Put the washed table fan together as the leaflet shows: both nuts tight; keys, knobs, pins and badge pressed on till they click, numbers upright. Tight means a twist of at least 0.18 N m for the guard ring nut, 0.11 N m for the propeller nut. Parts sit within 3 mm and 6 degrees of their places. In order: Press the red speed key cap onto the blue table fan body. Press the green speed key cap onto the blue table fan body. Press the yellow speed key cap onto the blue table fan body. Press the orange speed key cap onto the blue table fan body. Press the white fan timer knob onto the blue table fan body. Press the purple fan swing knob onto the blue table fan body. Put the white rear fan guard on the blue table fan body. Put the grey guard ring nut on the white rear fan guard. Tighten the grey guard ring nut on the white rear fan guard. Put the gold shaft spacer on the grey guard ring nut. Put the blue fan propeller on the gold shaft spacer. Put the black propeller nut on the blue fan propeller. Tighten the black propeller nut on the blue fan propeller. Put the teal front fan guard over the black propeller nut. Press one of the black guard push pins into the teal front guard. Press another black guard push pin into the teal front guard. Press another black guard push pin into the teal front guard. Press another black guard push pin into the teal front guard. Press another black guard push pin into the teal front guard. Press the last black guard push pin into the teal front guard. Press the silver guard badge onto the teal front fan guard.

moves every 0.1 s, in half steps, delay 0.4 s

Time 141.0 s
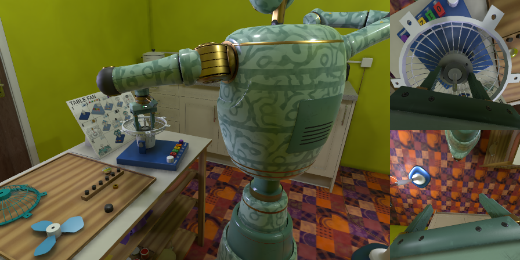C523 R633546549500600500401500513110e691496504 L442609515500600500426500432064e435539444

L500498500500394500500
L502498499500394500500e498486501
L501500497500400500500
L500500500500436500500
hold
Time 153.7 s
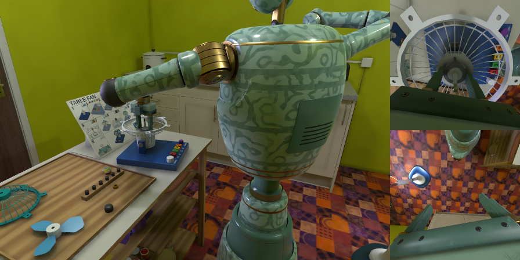C523 R633546549500600500401500513110e691496504 L442610514500600500590500456051e437547443

hold
hold
L502500499499478498500
L502500499499436498500
L500500500500404500500
L500498500500394500500
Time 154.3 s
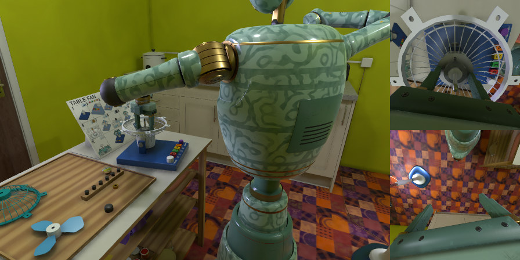C523 R633546549500600500401500513110e691496504 L442609515500600500590500456064e437547443

L500498500500394500500
L499500498498394501500
L499500498498394501500
L500498500500394500500
L500498500500394500500
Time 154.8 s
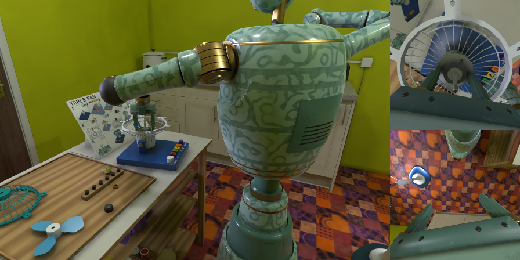C523 R633546549500600500401500513110e691496504 L442609515500600500599500515064e437546443

L500500500500394500500
L500500500499394498500
L502498499499394498500
L500498500498394501500
L499500498498394501500
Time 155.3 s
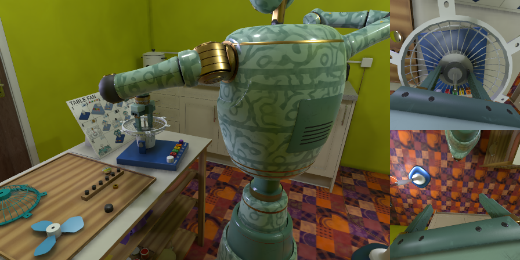C523 R633546549500600500401500513110e691496504 L442609515500600500543500591064e436544443

L500500500500418500500e496488502
L500498500500458500500
hold
hold
L502500499
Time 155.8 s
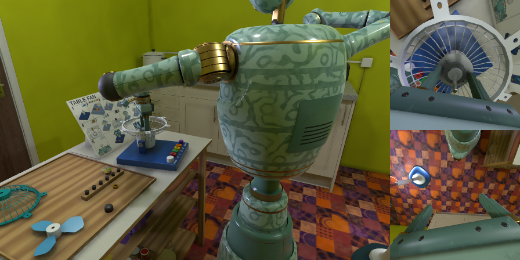C523 R633546549500600500401500513110e691496504 L442609515500600500442500581064e436542444

hold
L502500499500502500494
hold
L500498500500500500494
hold
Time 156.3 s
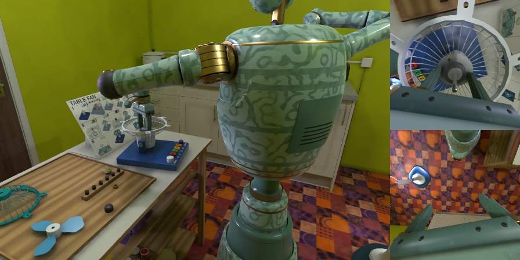C523 R633546549500600500401500513110e691496504 L442609515500600500434500575064e435542444

L500500500500500500494
hold
L499500498500506500494
L499500498500542500500
L499500498500582500500
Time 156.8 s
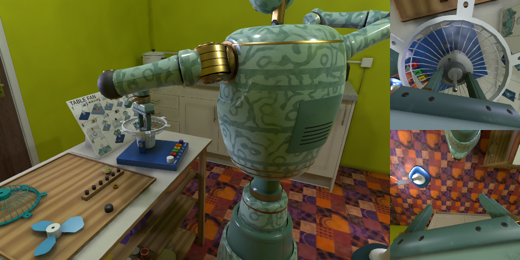C523 R633546549500600500401500513110e691496504 L442609515500600500434500575049e435542444

L500500500502602499500
L500500500502606499500
L500500500503606501500
L500500500503606501500
L500500500502604499500
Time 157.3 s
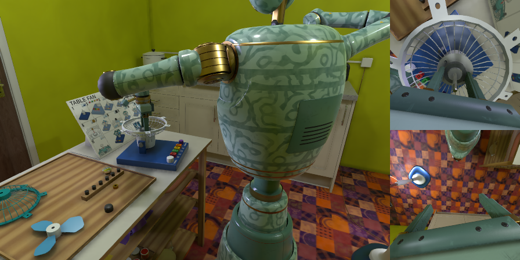C523 R633546549500600500401500513110e691496504 L442609515500600500469500595049e436542444

L500500500502602499500
L500500500502582499500
L500500500502558499500
L500500500502548499500
L500500500500544500500
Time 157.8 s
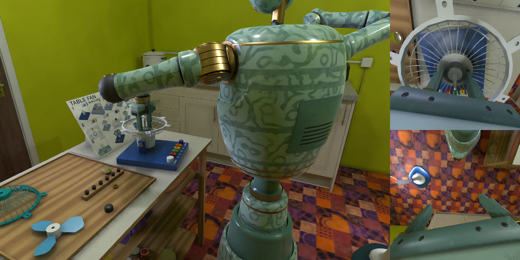C523 R633546549500600500401500513110e691496504 L442609515500600499568500574049e436545444

L500500500500528500500
hold
hold
L500500500500502500514
hold
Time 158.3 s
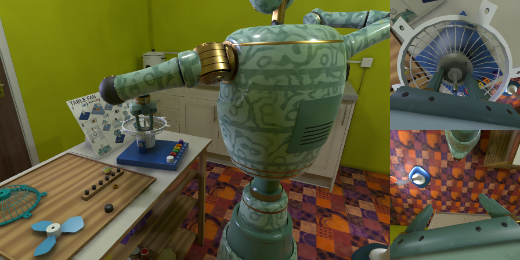C523 R633546549500600500401500513110e691496504 L442609515500600500592500539049e436546443

hold
hold
L501494497
L499478498
L500454500
L500426500
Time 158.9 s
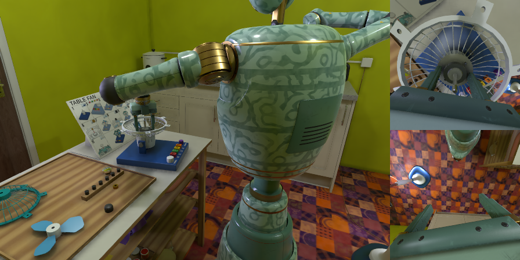C523 R633546549500600500401500513110e691496504 L442609515500600500593500538063e436546443

L499408494500498500471
L501420466500494500500
L501446435499488498500
L500482411499484498500
L500508397497482499500
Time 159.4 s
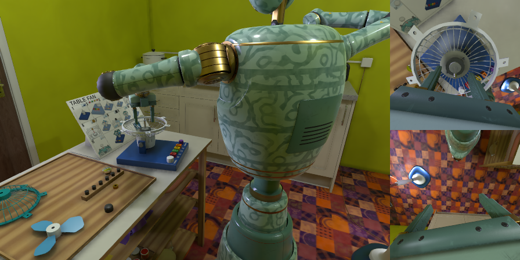C523 R633546549500600500401500513110e691496504 L442595514500600500592500538049e435540442

L498524394497480499500
L495532395499480498500
L487538399500480500500
L479544405500480500500
L472554413499480498500
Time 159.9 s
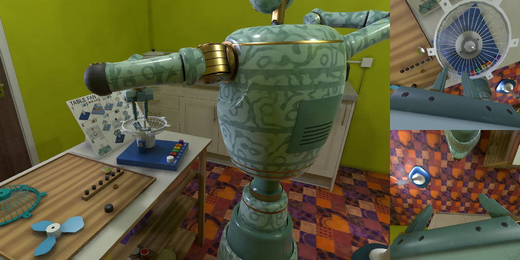C523 R633546549500600500401500513110e691496504 L442591492500600500586500551034e435532420

L467560420499480498500
L461564426500480500500
L457566428500480500500
L457566428500480500500
L459566431500482500500
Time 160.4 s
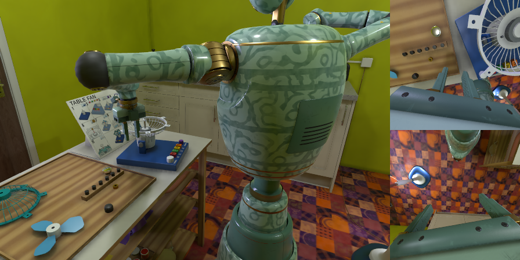C523 R633546549500600500401500513110e691496504 L436604468500600500575500566034e440523401

L467568443500486500500
L475568459499490503500
L487552478499494503500
L496530493
L500510500
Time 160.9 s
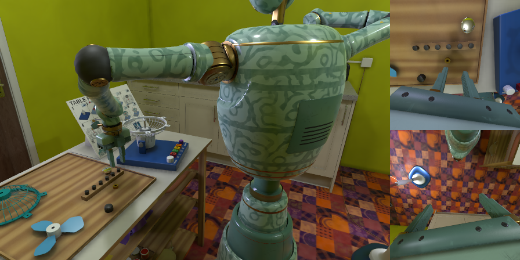C523 R633546549500600500401500513110e691496504 L426620451501600500564500577034e442520397

hold
hold
L502524499
L503546501
L503550501
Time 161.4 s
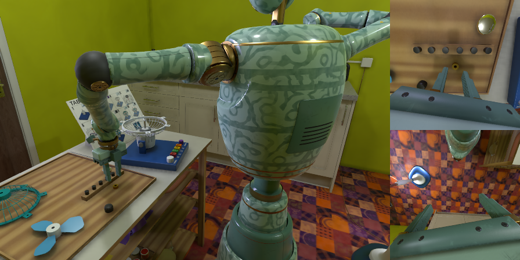C523 R633546549500600500401500513110e691496504 L423630447500600500561500579034e441524399

L500540500
L500522500
hold
L500500500500498500500
L500500500500498500466
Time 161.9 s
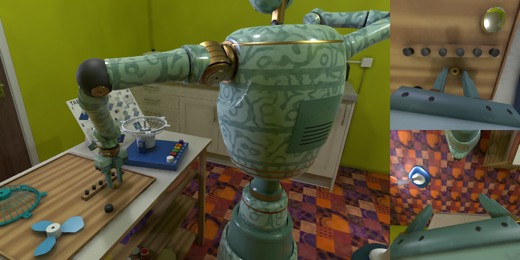C523 R633546549500600500401500513110e691496504 L423639447500600500561501579034e440528402

hold
hold
L501498497
hold
hold
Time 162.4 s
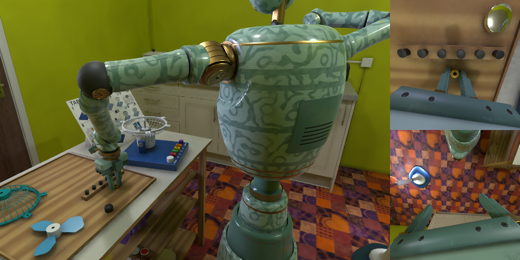C523 R633546549500600500401500513110e691496504 L423641447500600500560501580018e439530404

hold
L500476500
L499450503
L503426510
L506414521e513466469
L512414541e510482479
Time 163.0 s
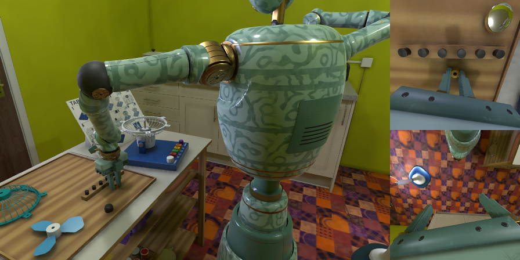C523 R633546549500600500401500513110e691496504 L423640447500600500561501580018e439530404

L517422561
L519426569
L520428571
L521428572
L519430573
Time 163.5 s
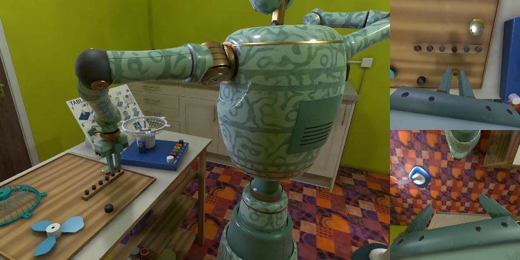C523 R633546548500600500401500513110e691496504 L425620453499600500560500580018e442522398

L520432575
L521436579
L523442582500502500500
L522450585
L524456589
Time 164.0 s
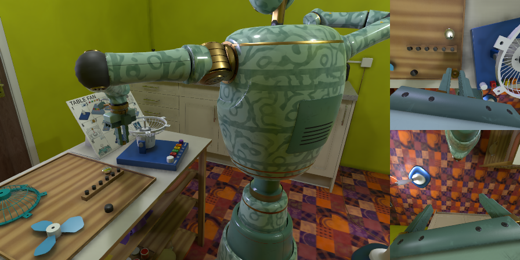C523 R633546549500600500401500513110e691496504 L430603470500600500560500580018e440524402

L525460590e486514592
L525464590
L524468589
L522492576
L515512557
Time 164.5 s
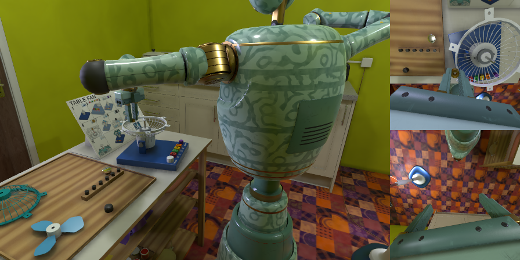C523 R633546549500600501401500513110e691496504 L436588492500600500561500579018e434531420

L509520531
L504518509
hold
hold
hold
